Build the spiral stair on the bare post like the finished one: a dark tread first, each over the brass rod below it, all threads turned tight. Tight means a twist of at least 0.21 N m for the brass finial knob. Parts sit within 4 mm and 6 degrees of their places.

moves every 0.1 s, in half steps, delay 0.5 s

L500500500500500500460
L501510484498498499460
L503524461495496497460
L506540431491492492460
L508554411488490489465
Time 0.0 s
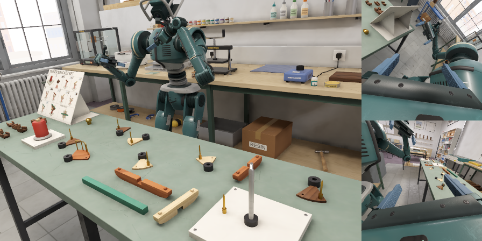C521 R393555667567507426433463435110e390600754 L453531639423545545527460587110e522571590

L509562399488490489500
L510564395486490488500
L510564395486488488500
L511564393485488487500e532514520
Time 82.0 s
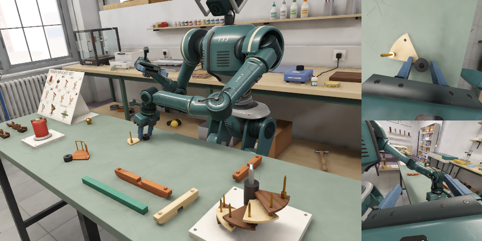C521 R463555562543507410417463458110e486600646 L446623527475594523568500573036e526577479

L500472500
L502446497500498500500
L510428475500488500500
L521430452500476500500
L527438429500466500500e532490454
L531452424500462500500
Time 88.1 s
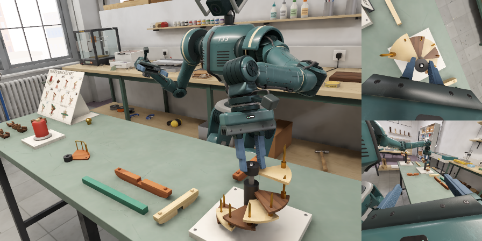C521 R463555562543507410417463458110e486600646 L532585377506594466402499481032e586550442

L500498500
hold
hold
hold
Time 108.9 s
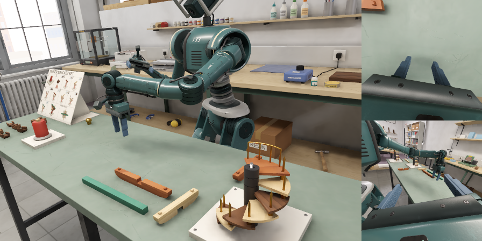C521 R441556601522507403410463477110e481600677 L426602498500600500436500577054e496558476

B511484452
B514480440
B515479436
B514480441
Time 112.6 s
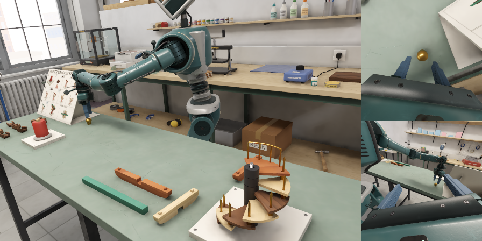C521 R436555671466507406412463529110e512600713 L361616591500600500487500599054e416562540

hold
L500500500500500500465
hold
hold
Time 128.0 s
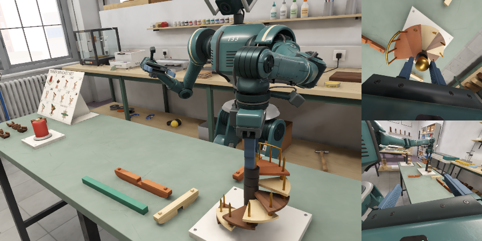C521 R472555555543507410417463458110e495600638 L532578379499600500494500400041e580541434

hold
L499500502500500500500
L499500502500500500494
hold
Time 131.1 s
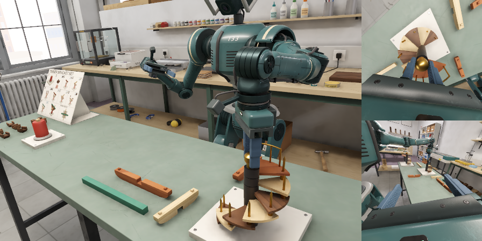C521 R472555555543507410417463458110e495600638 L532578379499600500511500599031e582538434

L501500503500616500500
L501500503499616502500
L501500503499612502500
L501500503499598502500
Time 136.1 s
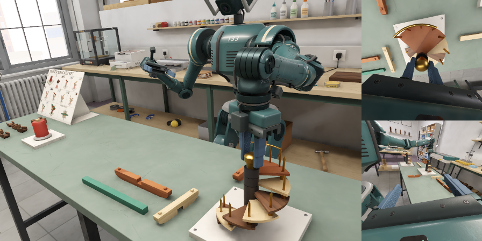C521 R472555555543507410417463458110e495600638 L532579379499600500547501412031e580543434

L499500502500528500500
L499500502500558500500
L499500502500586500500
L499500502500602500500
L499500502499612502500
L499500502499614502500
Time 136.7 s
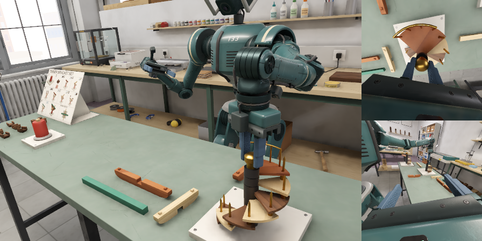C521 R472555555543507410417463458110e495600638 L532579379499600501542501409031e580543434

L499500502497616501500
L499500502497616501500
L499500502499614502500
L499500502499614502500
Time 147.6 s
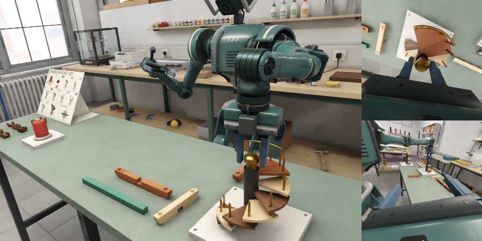C521 R472555555543507410417463458110e495600638 L532579379498600501587502450041e582537434

L502500501503394499500
L500500500501392498500
L497500501501392498500
L500500500500392500500
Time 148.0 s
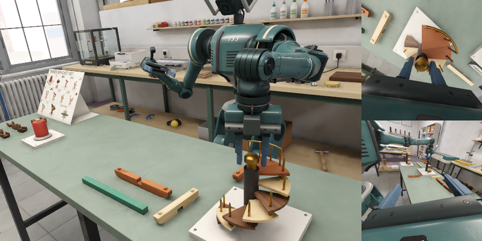C521 R472555555543507410417463458110e495600638 L532579379499600501600501491041e582537434

L500500500500392500500
L501500498501392498500
L500500500503392499500
L500500500503392499500
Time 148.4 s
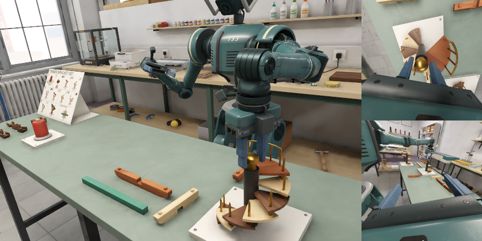C521 R472555555543507410417463458110e495600638 L532579379499600501578500562041e582538434

L500500500501392498500
L500500500501392498500
L499500502500392500500
L500500500502390501500
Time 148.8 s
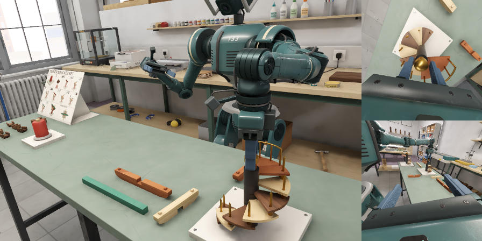C521 R472555555543507410417463458110e495600638 L532579379499600501513499599041e582538434

L500500500503390499500
L500500500503392499500
L499500502501392498500
L500500500501392498500
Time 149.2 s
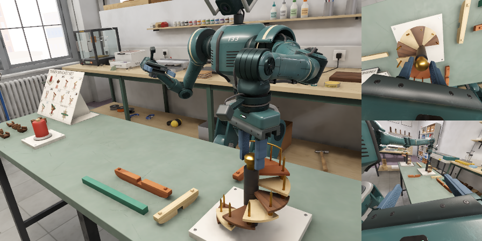C521 R472555555543507410417463458110e495600638 L532579379499600501440498580041e582539434

L500500500501392498500
L500500500503392499500
L500500500503392499500
L500500500503392499500e496510502
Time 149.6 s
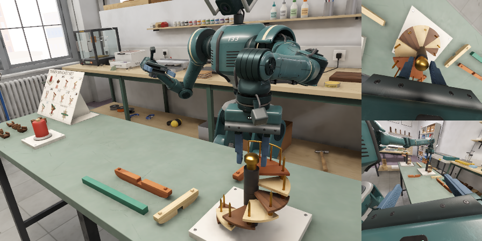C521 R472555555543507410417463458110e495600638 L532579379498600501401498516041e582540434

L500500500501394498500
L500500500501408498500
L500500500501428498480
L500500500502458501500
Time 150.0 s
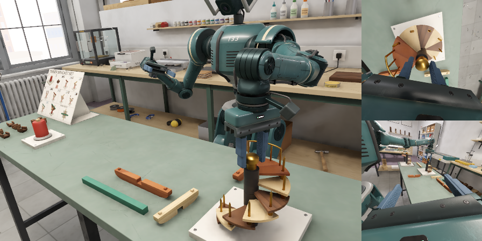C521 R472555555543507410417463458110e495600638 L532579379498600501418499442041e581540434

L500500500500484500500
hold
hold
L502500501500526500500
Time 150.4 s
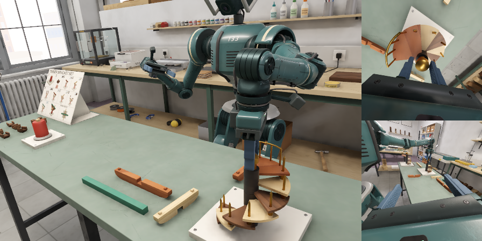C521 R472555555543507410417463458110e495600638 L532579379499600501474500403039e581542434

L502500501500556500500
L502500501500586500500
L502500501497604501500
L502500501497614501500
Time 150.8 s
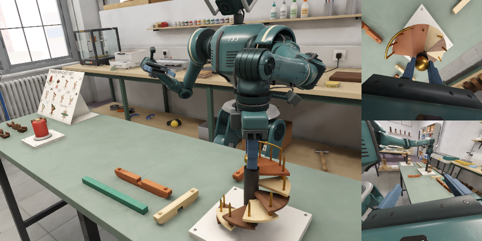C521 R472555555543507410417463458110e495600638 L532579379498600500487500401031e580542434

L502500501497614501500
L500500500496614502500
L500500500496614502500
L500500500496616502500
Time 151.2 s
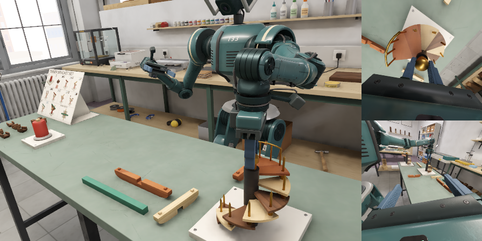C521 R472555555543507410417463458110e495600638 L532579379499600501446500416031e580541434

L500500500498616503500
L500500500498614503500
L500500500498612503500
L499500502499614502500
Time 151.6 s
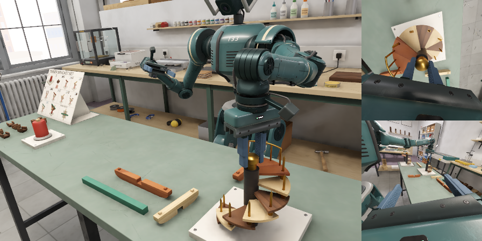C521 R472555555543507410417463458110e495600638 L532579379499600501402500480031e581540434

L499500502499614502500
L499500502499614502500
L499500502497614501500
L499500502497614501500
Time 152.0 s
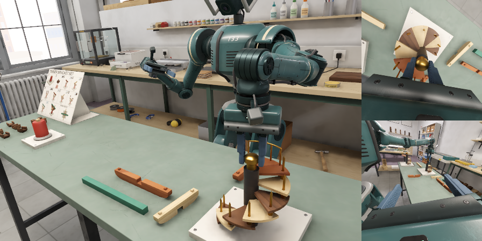C521 R472555555543507410417463458110e495600638 L532579379499600500418499557031e582539434

L499500502497612501500
L499500502496612502500
L498500503496610502500
L498500503499596502500
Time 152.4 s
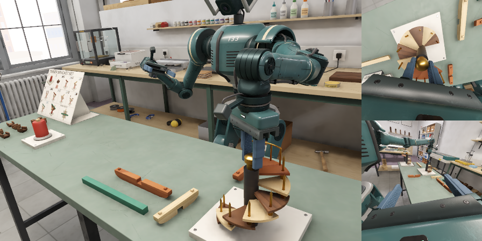C521 R472555555543507410417463458110e495600638 L532579379499600501484499599031e582539434

L498500503499576502500
L498500503499544502500
L498500503499518502500
hold
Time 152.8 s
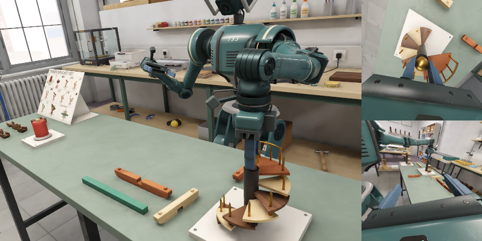C521 R472555555543507410417463458110e495600638 L532579379499600500560501580031e582538434

hold
L499500504499542502500
L499500504499578502500
L499500504499564502500
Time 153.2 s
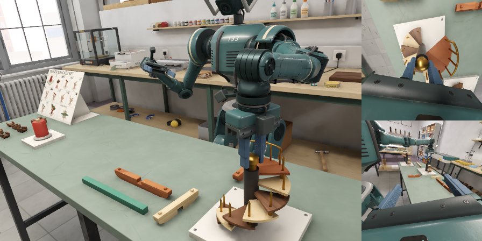C521 R472555555543507410417463457110e495600638 L532579379499600501589501546031e582538434

hold
hold
hold
L500498500500500500500
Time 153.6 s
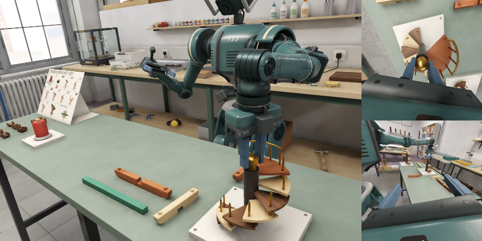C521 R472555555543507410417463457110e495600638 L532579379499600500596501529031e582538434

hold
hold
hold
L502498501500500500515
hold
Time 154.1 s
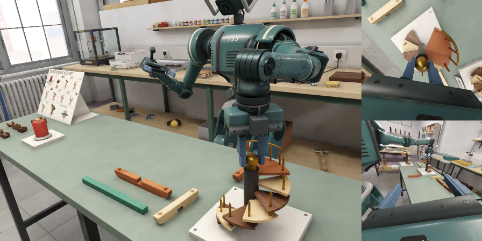C521 R472555555543507410417463458110e495600638 L532579379499600500599501510031e582538434

L500500500
hold
L499492502500500500524
L501470503501502503500
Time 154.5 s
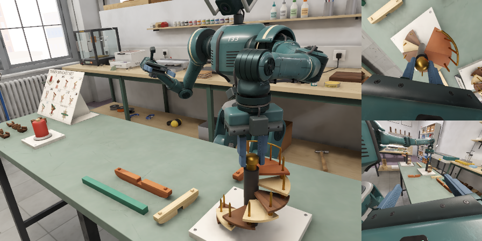C521 R472555555543507410417463458110e495600638 L532579379499600500599501510032e582538434

L499444504
L502422508499498502500
L506418519495490504500
L517436539490480508500
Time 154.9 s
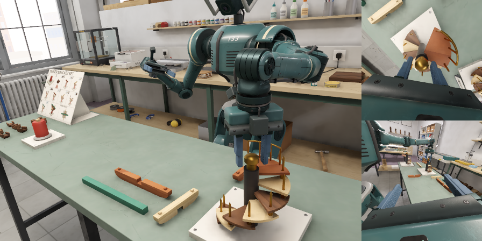C521 R472555555543507410417463458110e495600638 L532579379499600500599501510050e582537434

L527458555485472511500
L530474562484470513500
L526480564485468514500
L526484564486468512500
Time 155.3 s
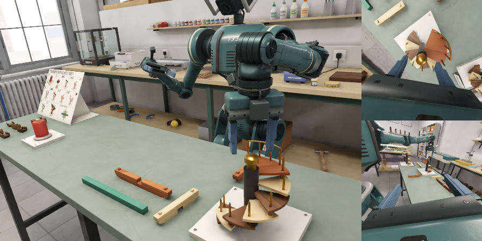C521 R472555555543507410417463458110e495600638 L532567380497600500599503511070e583532434

L527484563485470514500
L528482561485470514500
L524484556486472512500
L518488544492478509500
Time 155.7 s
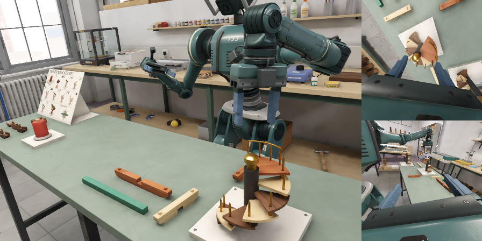C521 R472555555543507410417463457110e495600638 L537558391490599487595513529070e603534435

L512492528494486505500
L505496513
hold
hold
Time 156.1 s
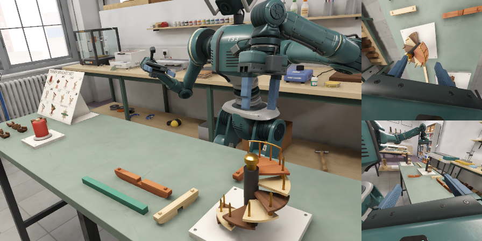C521 R472555555543507410417463457110e495600638 L543554404485595473585526546070e616534438

hold
hold
hold
hold
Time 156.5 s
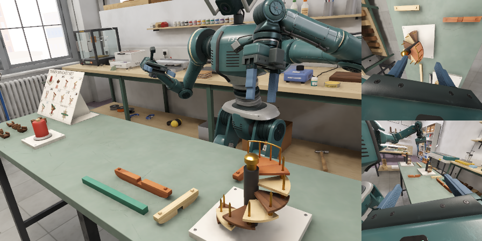C521 R472555555543507410417463458110e495600638 L545552409485593468579531552070e619534440

hold
hold
hold
hold
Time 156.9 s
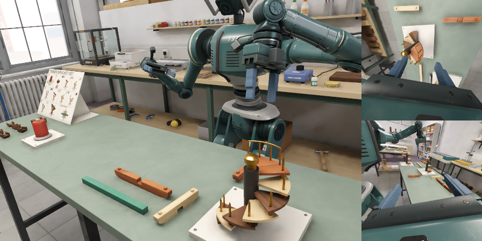C521 R472555555543507410417463458110e495600638 L544553409485594468579531552070e619534439

hold
hold
hold
hold
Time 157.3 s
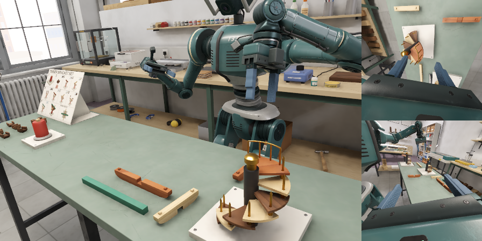C521 R472555555543507410417463458110e495600638 L544553409485594468579531552070e619534439

done
